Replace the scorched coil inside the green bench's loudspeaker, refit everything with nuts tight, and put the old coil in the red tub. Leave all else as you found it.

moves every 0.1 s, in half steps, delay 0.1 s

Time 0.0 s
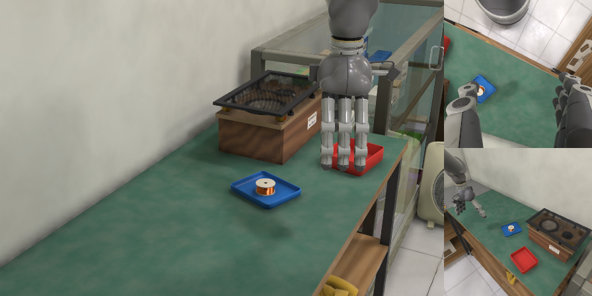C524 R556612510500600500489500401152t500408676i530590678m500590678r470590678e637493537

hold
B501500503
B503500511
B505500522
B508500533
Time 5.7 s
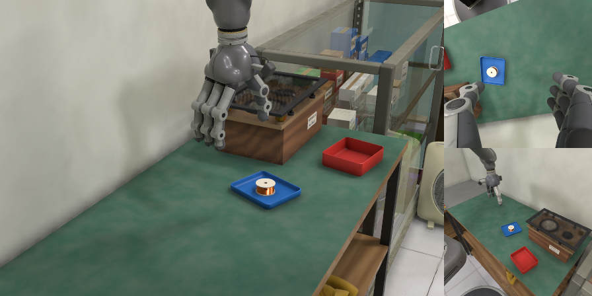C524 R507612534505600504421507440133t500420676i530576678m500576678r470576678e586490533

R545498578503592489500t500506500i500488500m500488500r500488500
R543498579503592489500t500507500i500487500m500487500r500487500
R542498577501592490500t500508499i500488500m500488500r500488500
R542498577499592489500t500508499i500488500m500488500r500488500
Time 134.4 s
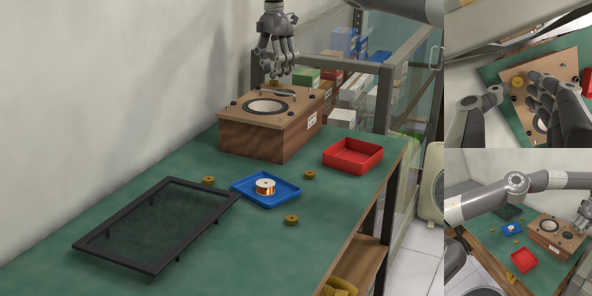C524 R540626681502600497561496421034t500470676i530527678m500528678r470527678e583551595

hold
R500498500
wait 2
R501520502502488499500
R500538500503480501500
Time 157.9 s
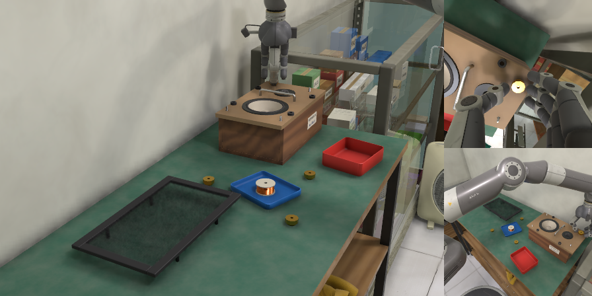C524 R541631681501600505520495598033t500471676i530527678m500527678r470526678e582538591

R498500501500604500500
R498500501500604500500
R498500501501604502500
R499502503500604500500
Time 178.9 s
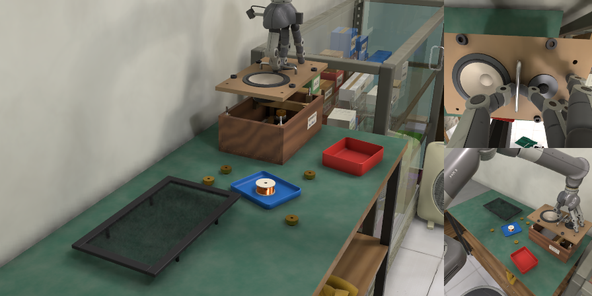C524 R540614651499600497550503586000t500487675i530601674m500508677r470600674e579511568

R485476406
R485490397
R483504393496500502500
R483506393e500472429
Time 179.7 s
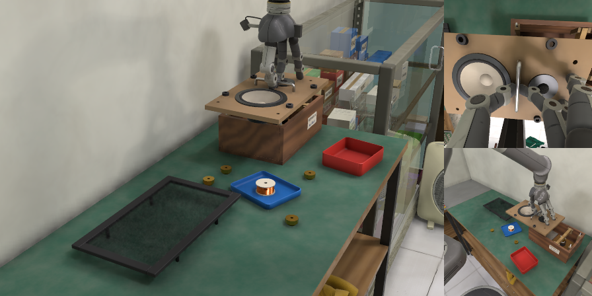C524 R534614610498600497551504586000t500487675i530602674m500508677r470600674e580497538

R484510395e513484448
R482510396e513486448
R484512395e512490450
R484512395496498502500e512492450
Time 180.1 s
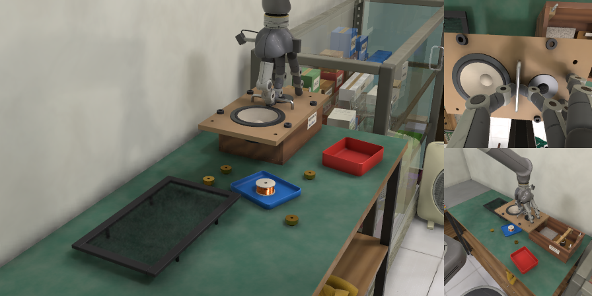C524 R530618587498600497551504586000t500487675i530602674m500508677r470600674e582493525

R484512395e513494452
R483512398e512496455
R485512397496500500500e510498456
R485512397e511500453
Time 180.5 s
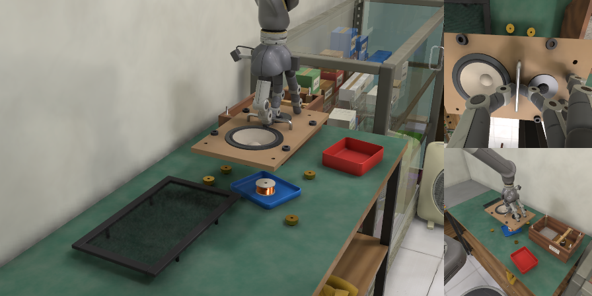C524 R526622564497600497550504587000t500487675i530602674m500508677r470600674e585492513

R485512397e512502455
R484512395e512504455
R482510396e512506455
R482512396e510510456
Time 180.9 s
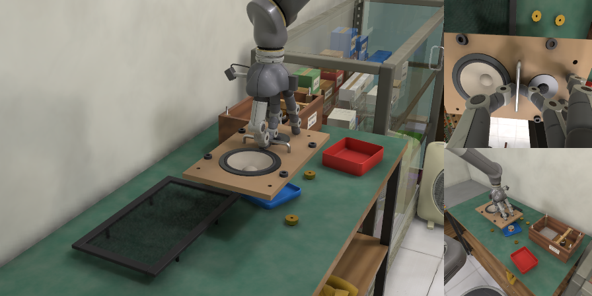C524 R523626541498600496550504587000t500487675i530602674m500508677r470600674e587494501

R485514397e510512456
R485514397e508514457
R483512398e508516457
R483514398495498503500e508520457
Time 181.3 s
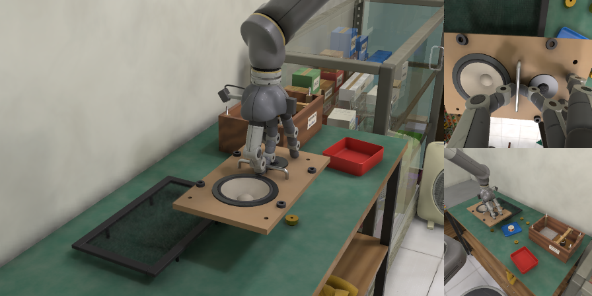C524 R519631518498600496550504587000t500487675i530602674m500508677r470600674e589497490

R485516397e507522458
R485516397e505524459
R483518398e505528459
R485522401e503532460
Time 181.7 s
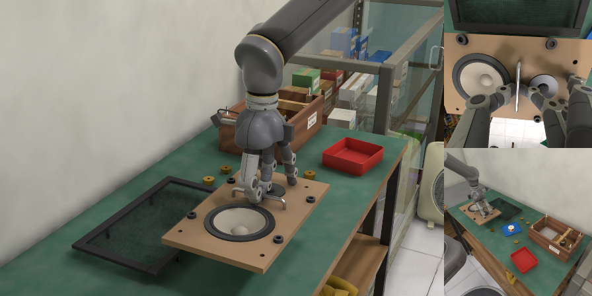C524 R515635495498600495549505587000t500487675i530602674m500508677r470600674e590503479

R486526412e499534464
R488530427e496532471
R493534458e490528485
R499536485e486522496
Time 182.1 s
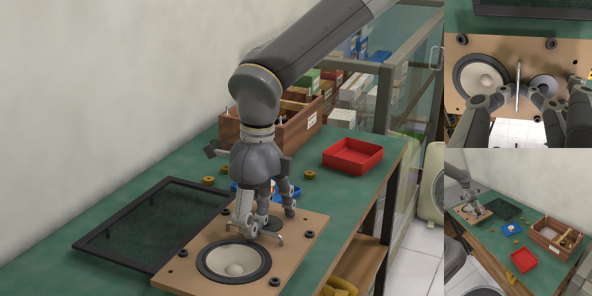C524 R512643475498600495549505587000t500487675i530602674m500508677r470600674e590512469

R501528502e486514503
R501514502e490504507
R503506505492500507500e491492516
R505506509489500508500e488480529
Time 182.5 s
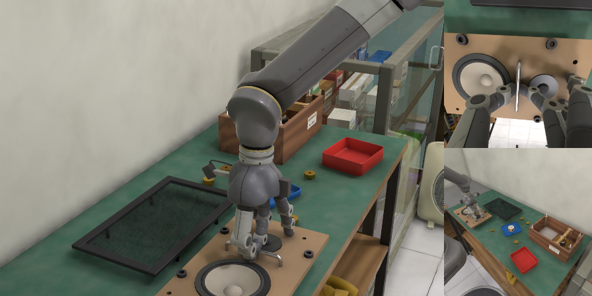C524 R511650473498600495549506587000t500487675i530602674m500508677r470600674e588517468

R507502512484500509500e485474540
R507502512482500509500e484474545
R507502512484500509500e484476545
R506502511486500508500e482478546
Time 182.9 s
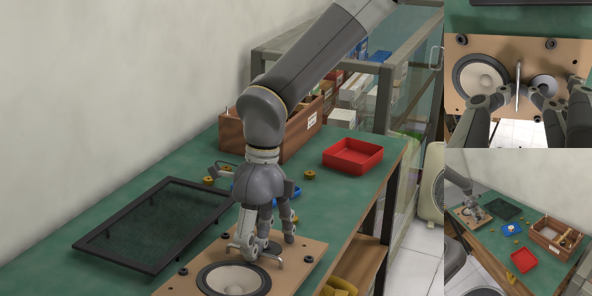C524 R512652475492599485548517586000t500487675i530601674m500508677r470600674e585513475

R506502511486500508500e481480549
R507502510486500508500e484482545
Re489490531
Re497494515
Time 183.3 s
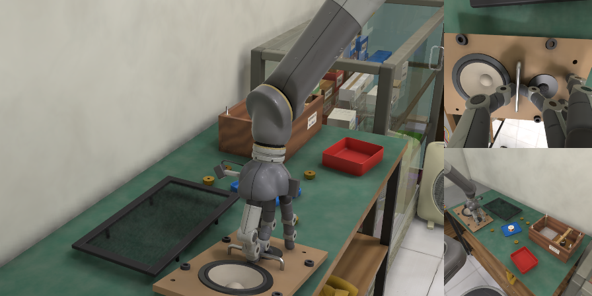C524 R513654477487596476547528584000t500487675i530601674m500508677r470600674e581509484

R500494500498502501500
hold
hold
hold
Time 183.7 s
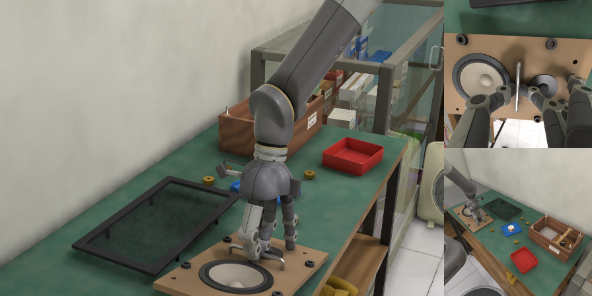C524 R513654477487596475548528583000t500487675i530601674m500508677r470600674e581508485

hold
R500498500500500500500t500517492m500475486
Rt500499500m500499500r500500501
R501496502t500498500m500501500r500501500
Rt500497500m500502500r500499500
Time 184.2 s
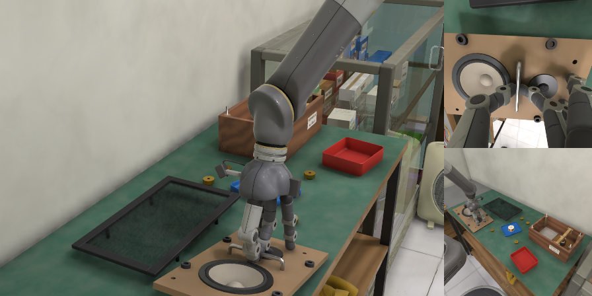C524 R513654477487596476548527584001t500485675i530601674m500509677r470601674e581509484

R501496502t500497499m500502499r500498500
R503496501t500492500i500507496m500509500r500508495
R503496501t500481500i500513491m500520500r500518488
Rt500476501i500517488m500528500r500521486
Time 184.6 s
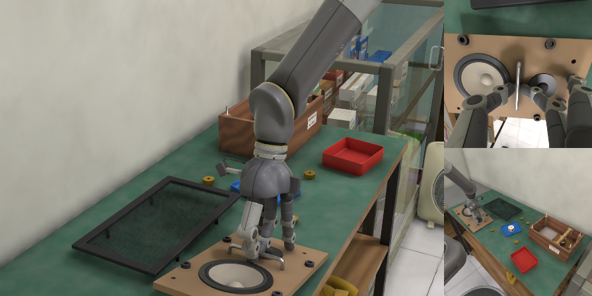C524 R514653477487596476548528583012t500480675i530604672m500515677r470598676e582508485

R501496502t500480501i500516488
R502492504i500511491m500515500r500517487
R503480505i500507494r500515487
R505462509m500502501r500512490
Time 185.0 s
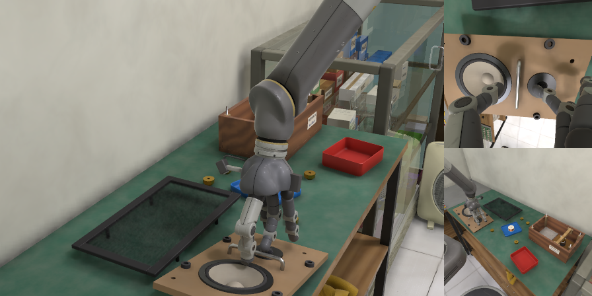C524 R514652478487596476548528583058t500459676i530621660m500540677r470615665e582507485

R504442507m500500501r500509492
R502432504r500503497
R503442501m500499500r500505496
R501458502
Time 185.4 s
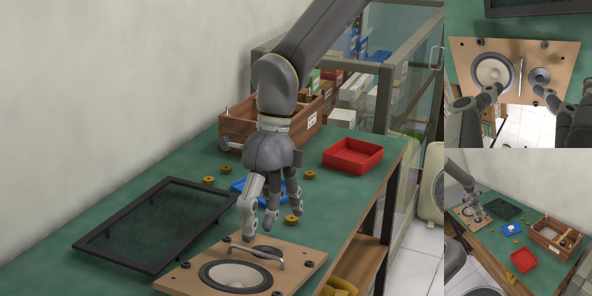C524 R514639479486596475548528583060t500457676i530624657m500541678r470621660e588500486

R500478500
hold
Rr500502498
hold
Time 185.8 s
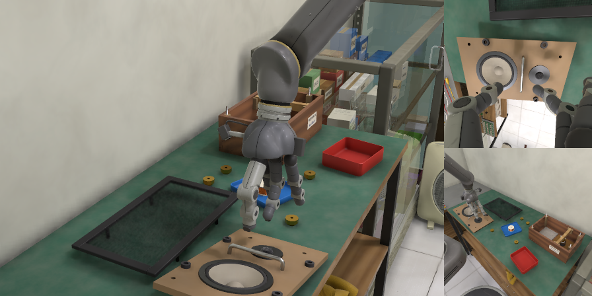C524 R515635479487596476548528583060t500457676i530624657m500541678r470624658e591497487

hold
hold
R498500501
hold
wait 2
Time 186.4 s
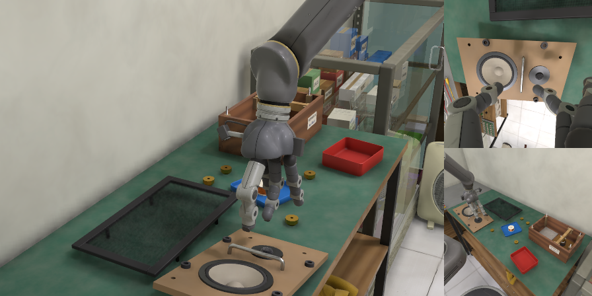C524 R514635479487596475548528583060t500457676i530624657m500541678r470623659e591497487

Rt500497501i500499501m500502501r500501499
Rt500485504i500491507m500514503r500493505
Rt500467505i500479515m500532504r500482513
Rt500457500i500471518m500537501r500474516
Ri500475514m500535497r500479511
Rm500522496
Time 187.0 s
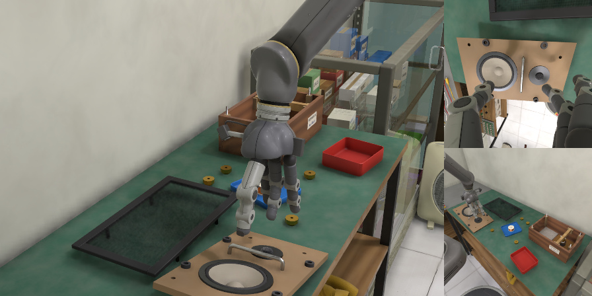C524 R514635479487596475548528583115t500431681i530606670m500569683r470603674e591497487

Rt500488496
Rr500499499
Rm500501499
R503492519t500505499i500491500m500492499r500491500
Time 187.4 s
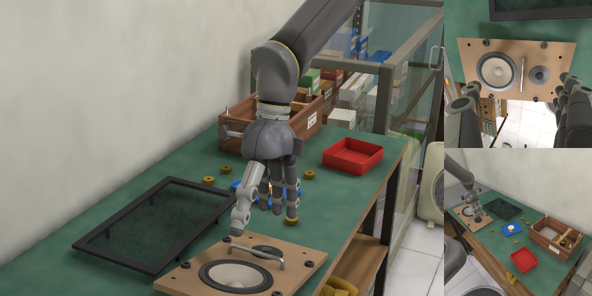C524 R514635479487596475548528583152t500410677i530591678m500590679r470591678e591497487

R508480548504500498500t500511500i500487501m500488500r500488500
R512474577505500497500t500511500i500488500m500489500r500489500
R516478593505500497500t500509499i500489499m500489499r500490499
R517484602505500497500t500507499i500489499m500490499r500489499
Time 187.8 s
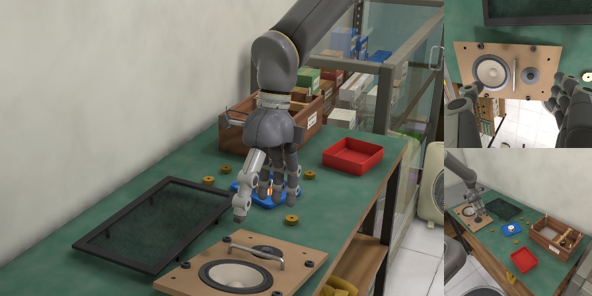C524 R516632488487597478548526584138t500418677i530579679m500579679r470579679e592494490

R518486604505500497500t500507500i500489500m500489500r500489500
R518488604505500497500t500507500i500487500m500488500r500488500
R518490604505500497500t500507500i500487500m500488500r500487500
R516492605505500497500t500508500i500488500m500488500r500488500
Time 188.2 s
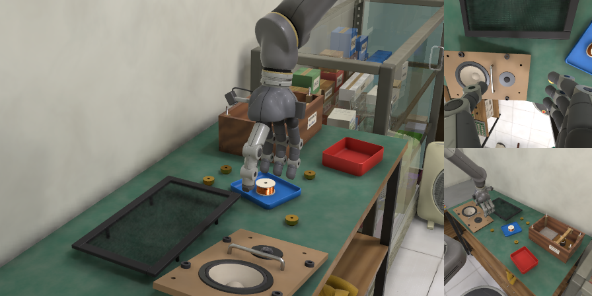C524 R520628511489598481548522585117t500426676i530566678m500566678r470566678e592490500

R518492604504500495500t500508499i500488500m500488500r500488500
R518492604504500495500t500509499i500488500m500488500r500488500
R518492604507500496500t500510500i500488500m500488500r500488500
R518494604507500496500t500511500i500488500m500488500r500488500
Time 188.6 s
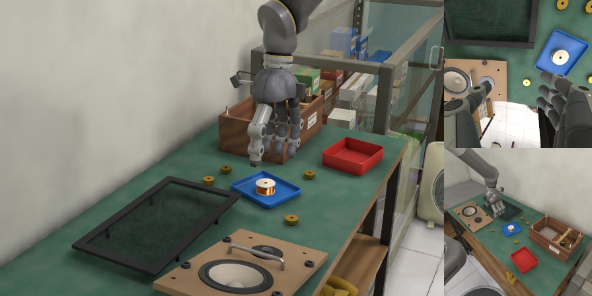C524 R524627534491598484549518585093t500435676i530551678m500551678r470551678e590489509

R518494604505500497500t500512500i500488500m500488500r500488500
R516494605505502497500t500511500i500488500m500488500r500488500
R519494606505502497500t500511500i500488500m500488500r500488500
R518494604505500497500t500512500i500489500m500488500r500488500
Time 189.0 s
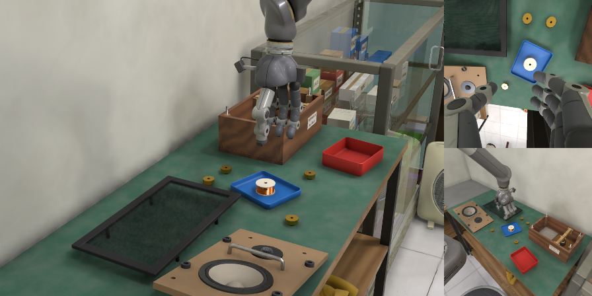C524 R528625558493599488550513586067t500447676i530537678m500538678r470537678e587490518

R518492604505500497500t500512500i500495500m500495500r500495500
R518494604505500497500t500512500i500496500m500495500r500495500
R518494604505500497500t500512500r500498500
R518494604505500497500t500512500e481520540
